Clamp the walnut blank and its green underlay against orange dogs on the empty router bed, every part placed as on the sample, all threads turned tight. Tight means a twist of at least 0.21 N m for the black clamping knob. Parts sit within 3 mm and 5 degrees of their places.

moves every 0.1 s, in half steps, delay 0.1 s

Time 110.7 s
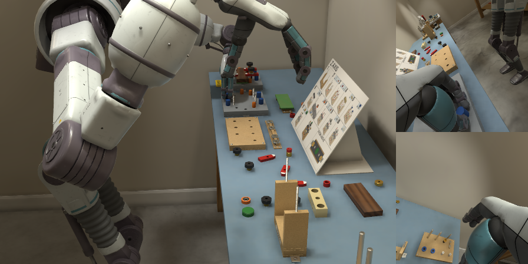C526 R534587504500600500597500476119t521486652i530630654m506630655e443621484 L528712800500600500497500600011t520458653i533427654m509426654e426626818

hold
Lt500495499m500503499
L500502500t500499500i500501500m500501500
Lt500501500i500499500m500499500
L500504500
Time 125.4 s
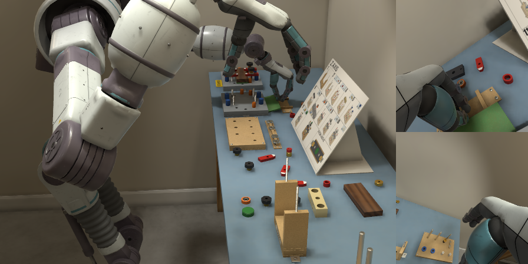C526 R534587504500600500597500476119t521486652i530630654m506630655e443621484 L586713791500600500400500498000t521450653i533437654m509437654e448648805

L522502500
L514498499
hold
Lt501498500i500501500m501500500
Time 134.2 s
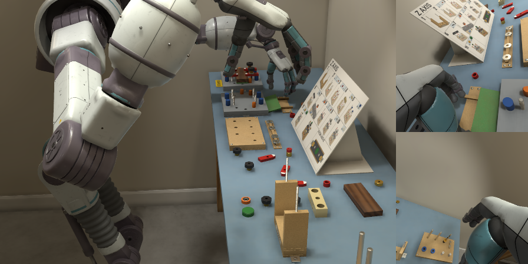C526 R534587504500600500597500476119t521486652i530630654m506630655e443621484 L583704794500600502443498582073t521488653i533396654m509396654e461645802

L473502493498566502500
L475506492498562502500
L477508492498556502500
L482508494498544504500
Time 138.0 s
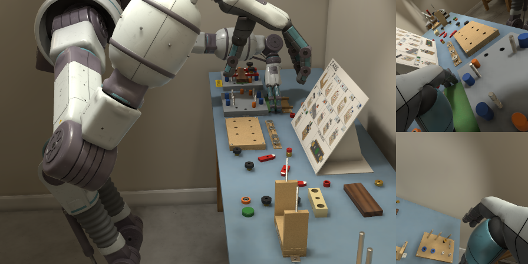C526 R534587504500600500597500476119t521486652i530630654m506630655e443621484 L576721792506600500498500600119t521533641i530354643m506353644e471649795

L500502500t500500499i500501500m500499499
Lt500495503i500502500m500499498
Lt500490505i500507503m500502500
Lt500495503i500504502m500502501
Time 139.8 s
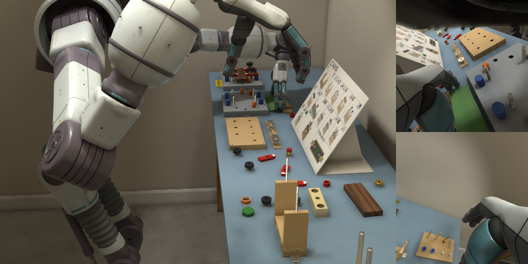C526 R534587504500600500597500476119t521486652i530630654m506630655e443621484 L582717793488599499497501600119t525527644i530362648m506358647e494642783

L532506499501502512500t496496502m500503502
L524508498
L512508499t497497501m500502501
L506504501i499503501m500502501
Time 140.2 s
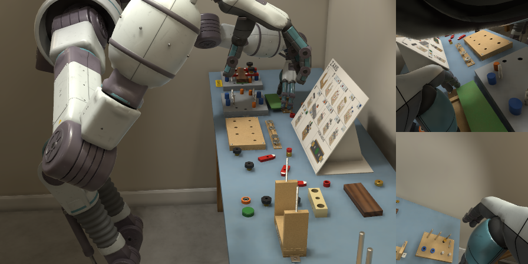C526 R534587504500600500597500476119t521486652i530630654m506630655e443621484 L588718792481598499498501600119t521523646i530364649m506361649e510634771

L502500502502500500500t500498501i500503501m500502501
Lt500497501i500503501m500502501
Lt500503499i500495498m500498500
Lt500500502i500498501m500501502
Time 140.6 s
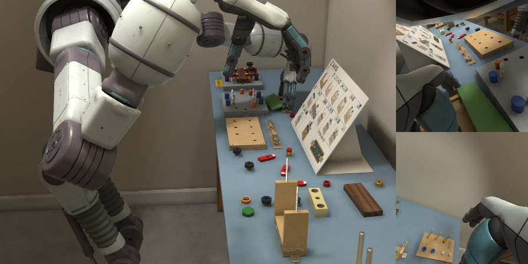C526 R534587504500600500597500476119t521486652i530630654m506630655e443621484 L589718792481598499498500600119t521521647i530367650m506364650e510634771

Lt500498503i500500501m500503503
Lt500495503i500505503m500505503
Lt501494503i500507503m500506503
Lt500494503m500507503
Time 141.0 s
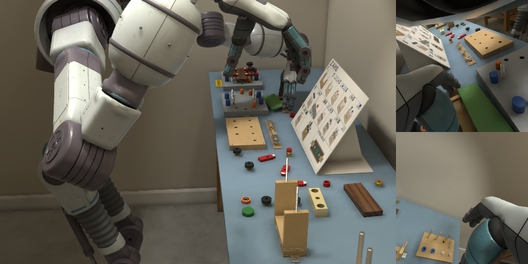C526 R534587504500600500597500476119t521486652i530630654m506630655e443621484 L589718792481598499498501600119t521519649i530367652m506364652e511634771

Li500504502m500507502
Lt500495502i500503501m500508501
L500504502t500495502m500508501
Li500503501m500506501
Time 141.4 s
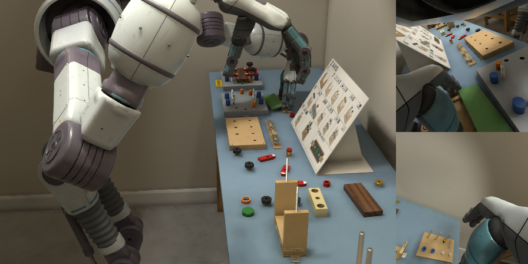C526 R534587504500600500597500476119t521486652i530630654m506630655e443621484 L589717792481598498498501600119t521513652i530373654m506368654e510634771

Lt500497501i500506501
Lt500496500i500506500
Lt500494501
Lt500495500i500503500
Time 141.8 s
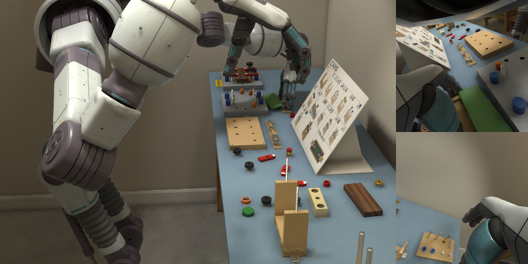C526 R534587504500600500597500476119t521486652i530630654m506630655e443621484 L589717792481598498498501600113t522508653i530379655m506370654e510634771

Lt500501500i500505500
Li500505500
Lt500499500i500499500m500499500
Lt500493501i500501501m499500500
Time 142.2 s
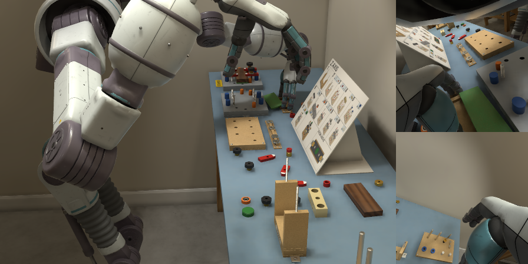C526 R534587504500600500597500476119t521486652i530630654m506630655e443621484 L589717792481598498498501600112t522509653i530383654m506370654e510634771

Lt500492501i500502501
Lt500503499i500494497m500496497
Lt502521493i500472488m500484490
Lt500534482i500460478m500474484
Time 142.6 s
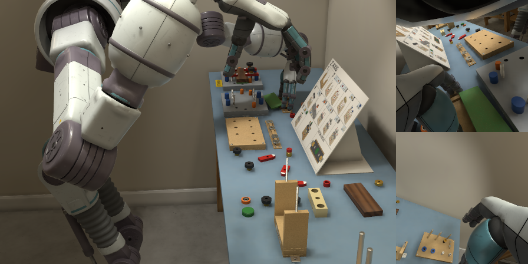C526 R534587504500600500597500476119t521486652i530630654m506630655e443621484 L588718792481598499498501600116t522508653i530378653m506367652e510634771

Lt500530482i500468479m500476482
Lt498518484i500485487m500487488
Lt499507492m500495494
R500500500
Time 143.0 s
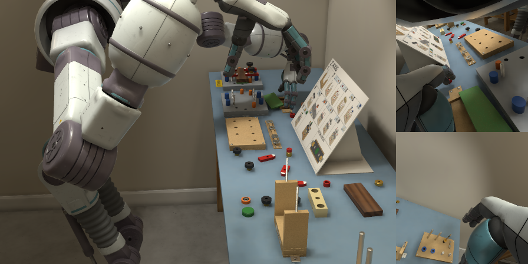C526 R534587504500600500597500476119t521486652i530630654m506630655e443621484 L589718792481598499498500600119t522543632i530340631m506341633e510634771

Lt500501498
hold
L498498502498500498500
L493494505496498496500
L485492513495496491500
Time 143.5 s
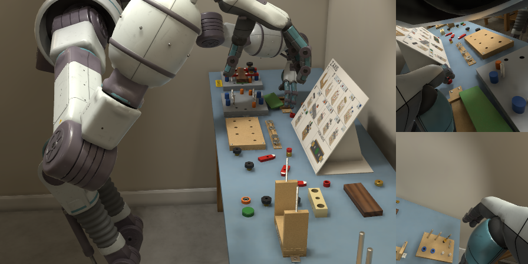C526 R534587504500600500597500476119t521486652i530630654m506630655e443621484 L588717793482598499497501600119t521545630i530340630m506340632e508635773

L476492518491496485500
L466496523490496481500
L458500522488496481500
L456508518490496483500
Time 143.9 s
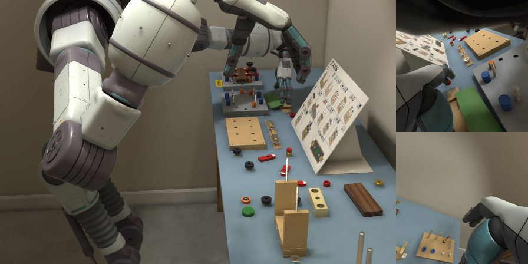C526 R534587504500600500597500476119t521486652i530630654m506630655e443621484 L583716796494600493495507600119t521545630i530340630m506340632e490643786

L461516512491496487500
L473522505493496491500
L482522500
L493518493
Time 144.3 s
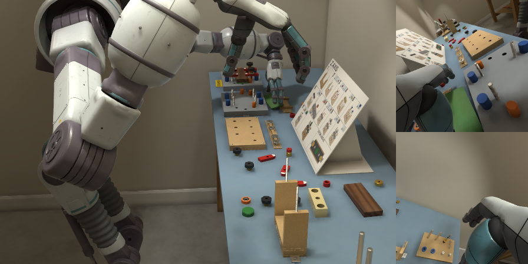C526 R534587504500600500597500476119t521486652i530630654m506630655e443621484 L577719797501599488493512599119t521545630i530340630m506340632e479648791

L497512490
L502504484
L502502482
L504502482
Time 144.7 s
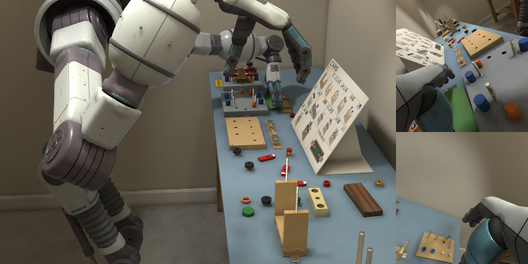C526 R534587504500600500597500476119t521486652i530630654m506630655e443621484 L577721795501599488493512599119t521545630i530340630m506340632e478650791

L506502482
L508500483
L510500483
L509500485
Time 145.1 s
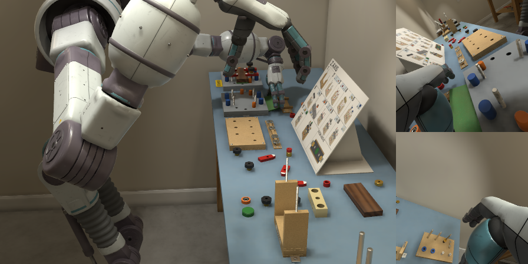C526 R534587504500600500597500476119t521486652i530630654m506630655e443621484 L578721791500599488493512599119t521545630i530340630m506340632e478650790

L507500487
L505500492
L502500498
L500494504
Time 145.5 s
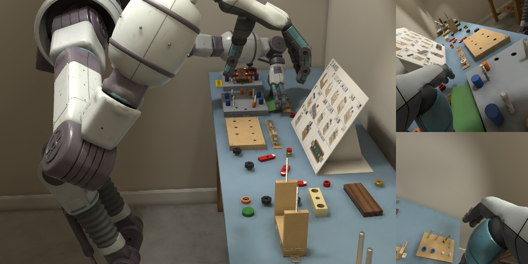C526 R534587504500600500597500476119t521486652i530630654m506630655e443621484 L579721789500599488493512599119t521545630i530340630m506340632e479651789

L495486508
L493474505
L490470497
L488474477e472498519
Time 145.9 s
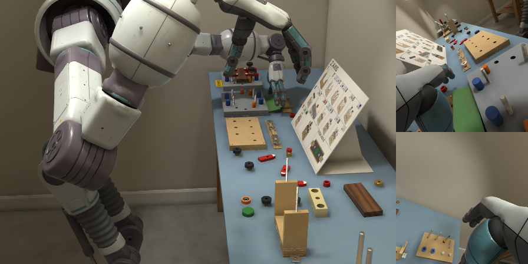C526 R534587504500600500597500476119t521486652i530630654m506630655e443621484 L578716790501599488493512599119t521545630i530340630m506340632e477650791

L486482456e468504517
L486490438e467512513
L487496426
L488504420
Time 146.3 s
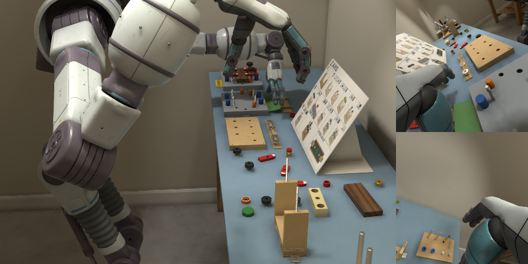C526 R534587504500600500597500476119t521486652i530630654m506630655e443621484 L575714778500599489493511599119t521545630i530340630m506340632e470652794

L489506423
L492508437
L494508453
L499504474
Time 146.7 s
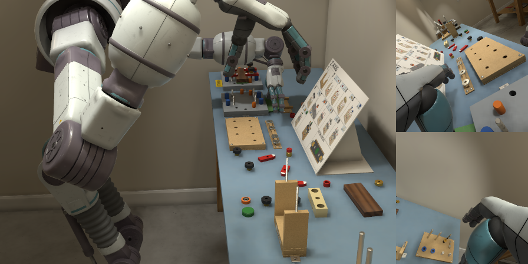C526 R534587504500600500597500476119t521486652i530630654m506630655e443621484 L574715765500599489493511599119t521545630i530340630m506340632e467655793

hold
hold
hold
L500504504
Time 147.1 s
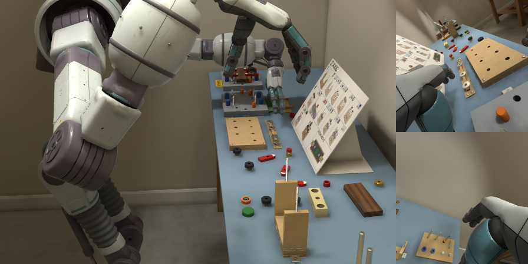C526 R534587504500600500597500476119t521486652i530630654m506630655e443621484 L574715764500599488493512599119t521545630i530340630m506340632e466656793

L497508506
L497512506
L500514504
L500512502
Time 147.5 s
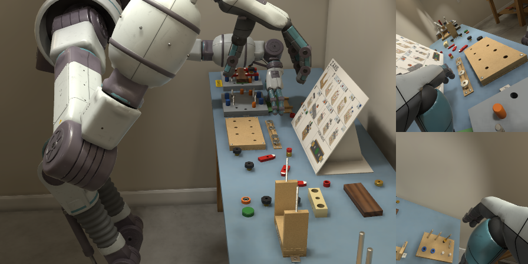C526 R534587504500600500597500476119t521486652i530630654m506630655e443621484 L573717765500599488493512599119t521545630i530340630m506340632e466656793

L500508500
hold
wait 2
L500502500
L500506500
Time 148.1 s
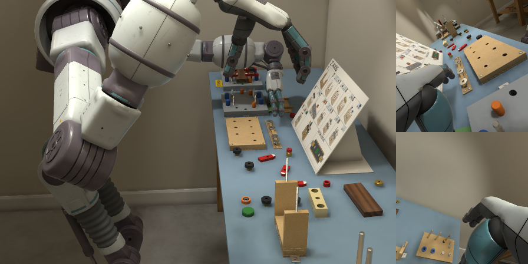C526 R534587504500600500597500476119t521486652i530630654m506630655e443621484 L573718765500599488493512599119t521545630i530340630m506340632e466657792

L500508500
L500506500
L502504500
L504504500
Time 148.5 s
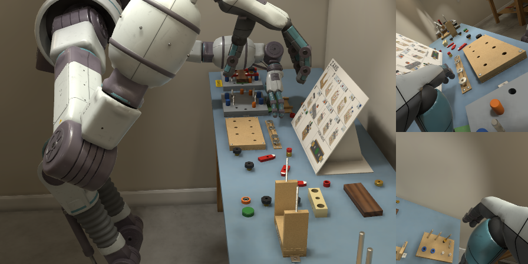C526 R534587504500600500597500476119t521486652i530630654m506630655e443621484 L573720765500599488493512599119t521545630i530340630m506340632e467657792

L506504499
L508504499
L510504499
L512502501
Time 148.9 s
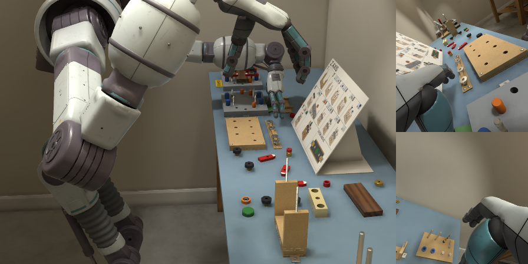C526 R534587504500600500597500476119t521486652i530630654m506630655e443621484 L575720765500599488493512599119t522545629i530340630m506340632e468657791

L512502501t499499501
L512504501
L514504499
L514502499
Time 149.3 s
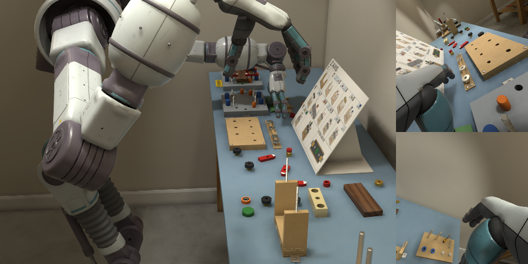C526 R534587504500600500597500476119t521486652i530630654m506630655e443621484 L577720765500599489493511599119t523545629i530340630m506340632e471657790

L514504499t497498501
L512504499
L512502499t496498501
L512502501
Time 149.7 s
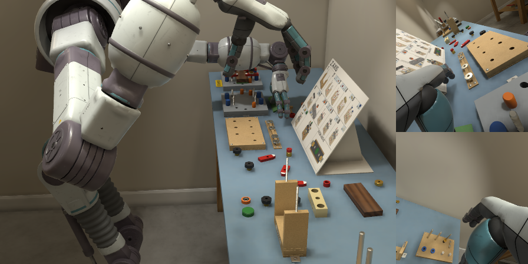C526 R534587504500600500597500476119t521486652i530630654m506630655e443621484 L579720765500599489492511599119t523545629i530340630m506340632e473657789

L512504501t496498501
L510504501
Lt495497501
hold
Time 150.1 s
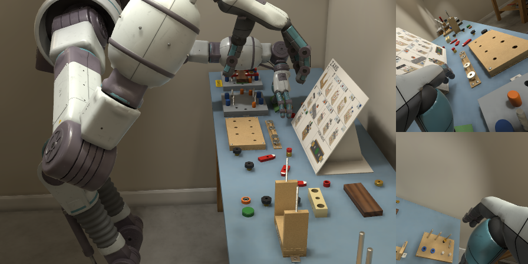C526 R534587504500600500597500476119t521486652i530630654m506630655e443621484 L581720765500599489492511599119t523545629i530340630m506340632e474657788

hold
L502502500496506500500t494498501
L502500500t494498501
L502498500496508500500
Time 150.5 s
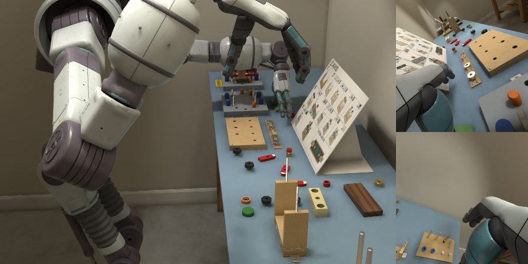C526 R534587504500600500597500476119t521486652i530630654m506630655e443621484 L581720765501599489493511599119t522544630i530340630m506340632e474657788

L502496500
L502494500
L502494500498506500500
L504494500498508500500
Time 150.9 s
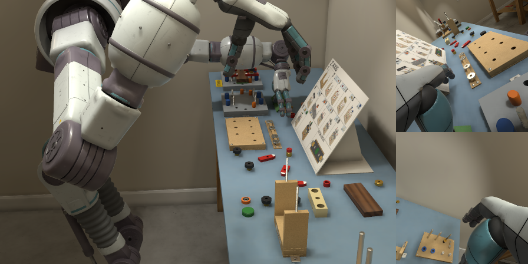C526 R534587504500600500597500476119t521486652i530630654m506630655e443621484 L581718765500599489495511599119t520544630i530340630m506340632e475656788

L506496499
L506498499498506500500
L504500498
L504500500498506500500t497499500
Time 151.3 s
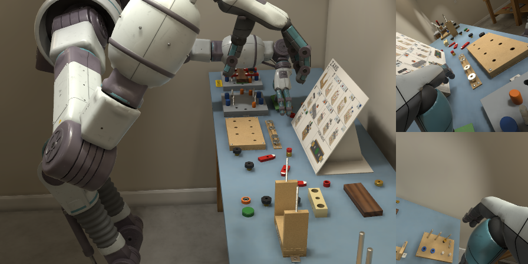C526 R534587504500600500597500476119t521486652i530630654m506630655e443621484 L581717765500599489498511599119t519544630i530340630m506340632e476656787

L506500501
L506500499498506500500t499500500
L508500499t501500500
L508500499498504502500
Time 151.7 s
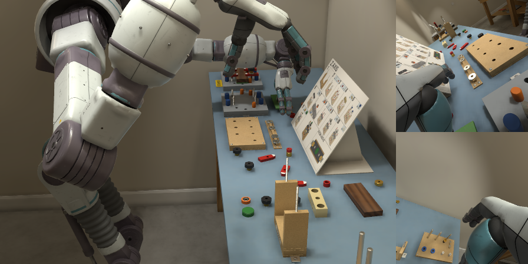C526 R534587504500600500597500476119t521486652i530630654m506630655e443621484 L583717765500599489501511599119t518544630i530340630m506340632e479655786

L508502501t502500500
L508502501
L512500501500502500500t502500500
L512502501
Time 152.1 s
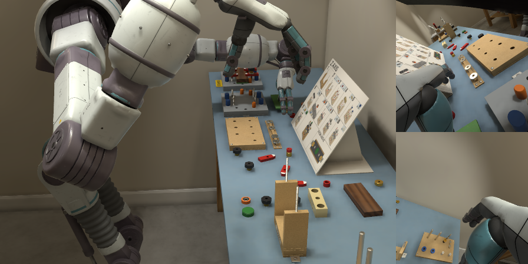C526 R534587504500600500597500476119t521486652i530630654m506630655e443621484 L584717765499599488502512599119t520544630i530340630m506340632e482655785

L510500499
L506498499t501501500
L504494500
L500490500
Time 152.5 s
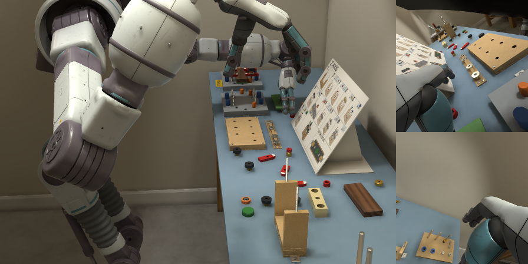C526 R534587504500600500597500476119t521486652i530630654m506630655e443621484 L586717765499599488502512599119t522545630i530340630m506340632e483654784

L498482500
L496472502
L492462501
L486460501
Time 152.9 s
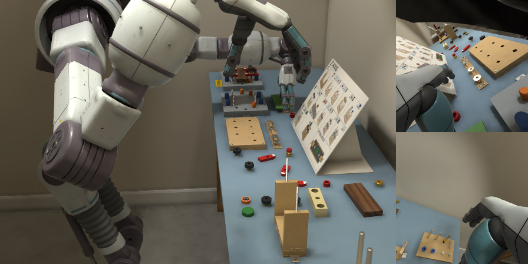C526 R534587504500600500597500476119t521486652i530630654m506630655e443621484 L585711765499599488502512599119t522545630i530340630m506340632e482653786

L484462500
L488476501
hold
hold
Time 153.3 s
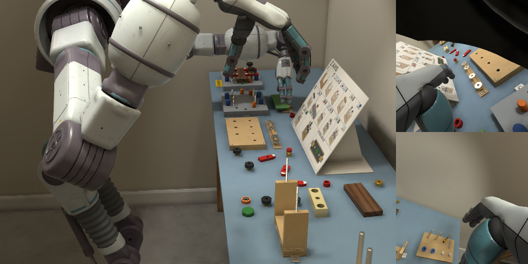C526 R534587504500600500597500476119t521486652i530630654m506630655e443621484 L583706765499599488502512599119t522545630i530340630m506340632e479652789

hold
hold
Lt500497503i501504505m500502501
Lt502489511i502511512m501508508
